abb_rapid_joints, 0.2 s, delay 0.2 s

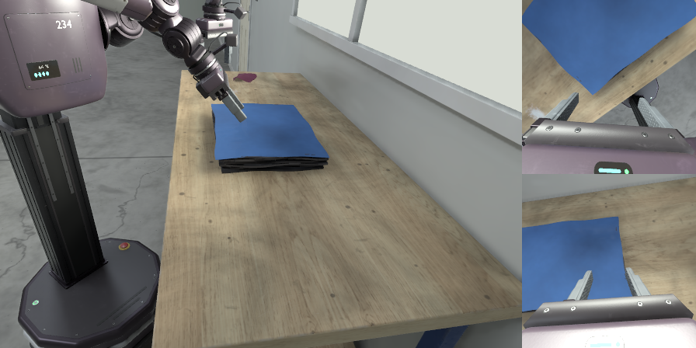R joints 125 -9 -111 85 -43 3 152, 512 230 155, 46 43 -78, 67 -74 -1, 60. L joints 26 137 -7 130 -77 48 122, 294 383 212, 0 0 -100, 0 -100 0, 110. Torso joints 696. Camera 972 -378 442, -45 72 -52, 82 57 7
T_ROB_R: MoveAbsJ [125.0,-8.8,-111.3,85.5,-43.2,3.5,151.5], vmax, fine, tool0;
T_ROB_R: g_MoveTo 60.2;
T_ROB_L: MoveAbsJ [25.9,137.3,-6.6,130.5,-76.5,47.6,122.5], vmax, fine, tool0;
T_ROB_L: g_MoveTo 110.0;
Set_torso [695.5];

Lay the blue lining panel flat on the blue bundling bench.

T_ROB_R: MoveAbsJ [110.1,-17.7,-110.8,67.3,-43.6,-1.7,139.3], vmax, fine, tool0;
T_ROB_L: MoveAbsJ [25.9,137.4,-6.5,130.6,-76.6,47.8,122.5], vmax, fine, tool0;
